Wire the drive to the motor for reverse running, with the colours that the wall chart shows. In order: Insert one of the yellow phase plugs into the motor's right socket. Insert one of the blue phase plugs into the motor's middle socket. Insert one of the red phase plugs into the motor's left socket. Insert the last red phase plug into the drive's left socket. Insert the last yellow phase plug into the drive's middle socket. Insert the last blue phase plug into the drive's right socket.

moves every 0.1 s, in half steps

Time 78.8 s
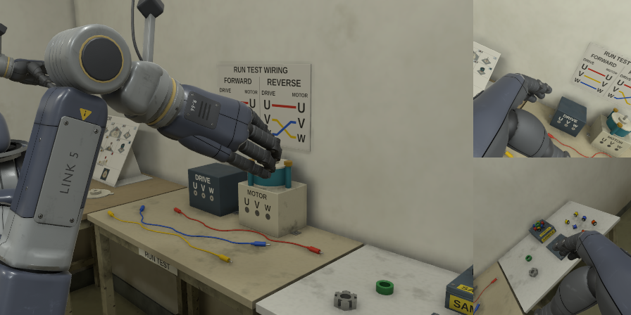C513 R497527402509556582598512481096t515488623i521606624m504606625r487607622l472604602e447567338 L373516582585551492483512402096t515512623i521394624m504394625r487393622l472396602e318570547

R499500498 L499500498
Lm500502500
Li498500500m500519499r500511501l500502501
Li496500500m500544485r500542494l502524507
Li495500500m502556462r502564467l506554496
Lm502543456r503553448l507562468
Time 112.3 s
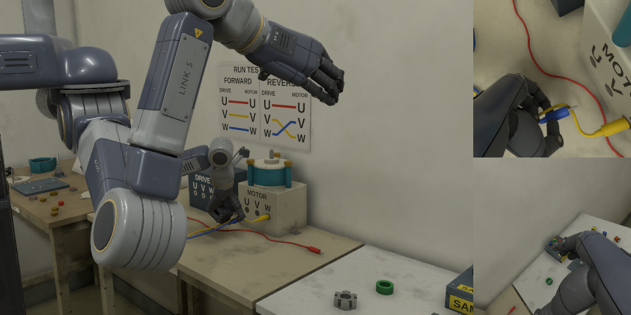C513 R524508436515556581596512474096t515488623i521606624m504606625r487607622l472604602e469548376 L496619564549586486563454438000t518463605i518441607m506455563r490457556l478459551e416588561

L503498508
hold
hold
L502500506
L506500511
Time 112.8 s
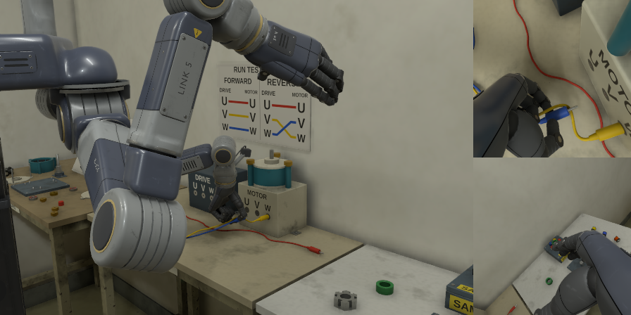C513 R524508436515556581596512474096t515488623i521606624m504606625r487607622l472604602e469548376 L497619565549586486565453440000t518463605i518441607m506455563r490457556l478459551e417587562

L512500516502498499500
L518500519
L519498521500498500500
L516498520
L512498516
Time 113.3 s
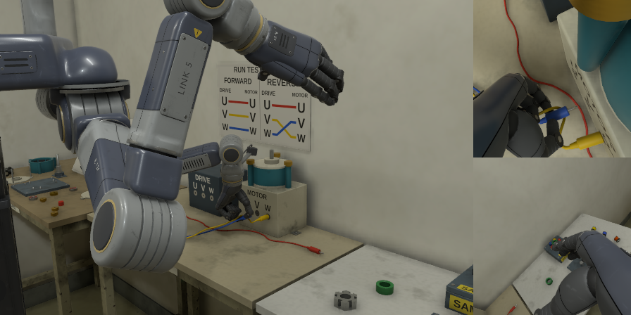C513 R524508436515556581596512474096t515488623i521606624m504606625r487607622l472604602e469548376 L502619570549586487566454441000t518463605i518441607m506455563r490457556l478459551e421584563

L509498511
L507498509
L507500509
L507500509
L507498509
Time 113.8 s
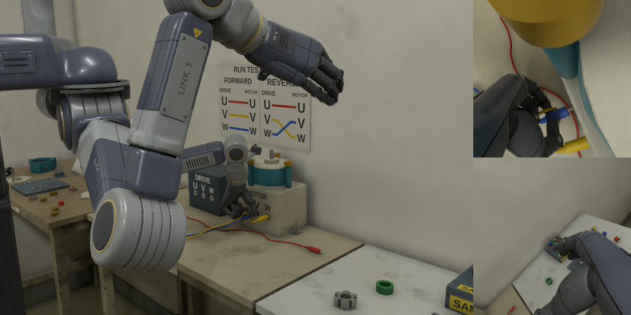C513 R524508436515556581596512474096t515488623i521606624m504606625r487607622l472604602e469548376 L505619573549586487566454441000t518463605i518441607m506455563r490457556l478459551e423583564

L510496513
L511496514
L509498511
L509498511
L509496511
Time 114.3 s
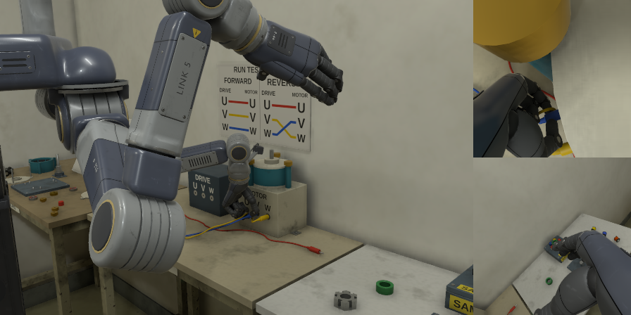C513 R524508435515556582596512474096t515488623i521606624m504606625r487607622l472604602e469548376 L506619574549586487566454441000t517462605i518441607m506455563r490457556l478459551e425581565

hold
hold
L502498506t504479486
L497500502t503485491i503516490m500500502r500501502l500501501
L496500501t501498498i501503497m500501507r500501504l501501503
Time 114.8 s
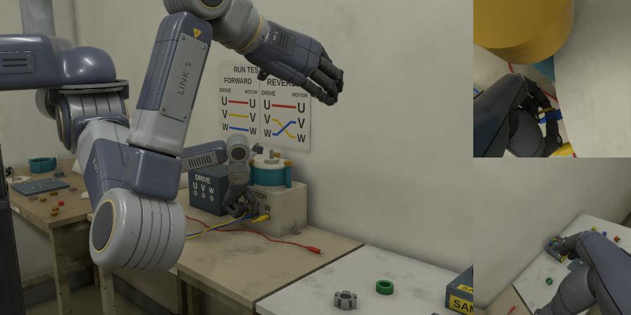C513 R524508436515556581596512474096t515488623i521606624m504606625r487607622l472604602e469548376 L506619574549586487566453441000t517463605i518441607m506455564r490457556l478459551e424582565

Lt500509501i499494500r500503507l501502507
L496498498503500498500t500510502i499492501m500500506r500502508l500501505
L493498498508500497500t500511502i498492501m500500506l500501503
L491500495511500494500t500505501i499494501m500500506r500500502l500500502
L489502496512500493500t500501500i499497500r500500501
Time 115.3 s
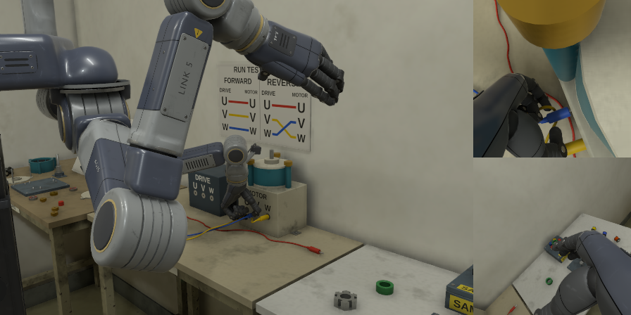C513 R524508436515556581596512474096t515488623i521606624m504606625r487607622l472604602e469548376 L505619574552585491565455439015t517474607i517432608m506456574r490460565l478461557e422584564

L489502496514500492500m500500503r500500501
L491500495514500492500t500499500m500500501l500500502e484510499
L492500496509500495500i500501500
L494500499506500498500
Li500502499m500500499
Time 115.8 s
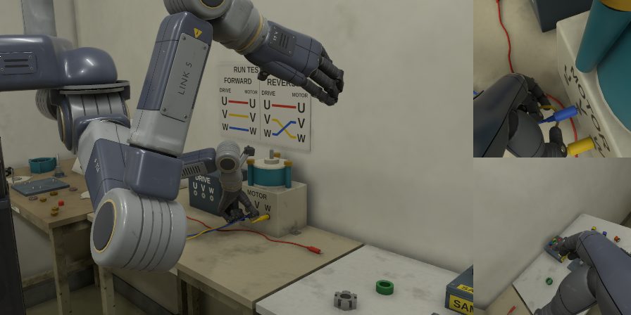C513 R524508436515556581596512474096t515488623i521606624m504606625r487607622l472604602e469548376 L504619573556583499562458434014t517473607i517431608m506456576r490460566l478461560e418586563

L497500500i500502499
Li500503499m500500498l501500500
hold
Lt500497500i500504500
L497498500t500496499i501505500
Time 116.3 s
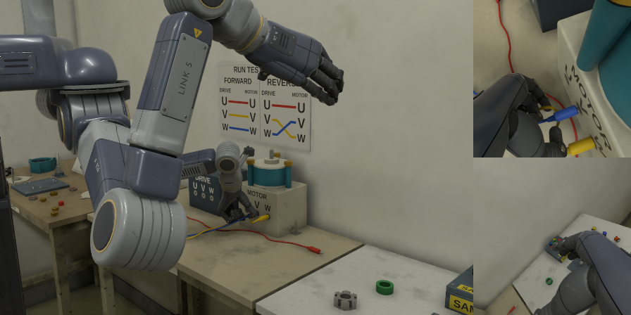C513 R524508436515556581596512474096t515488623i521606624m504606625r487607622l472604602e469548376 L504620573556583500562458434012t517472607i517434608m506456574r490460566l479461560e418586563

hold
Lt500497500i501505500
Li500505500
Lt500498500i500505500
Lt500498500i500506500
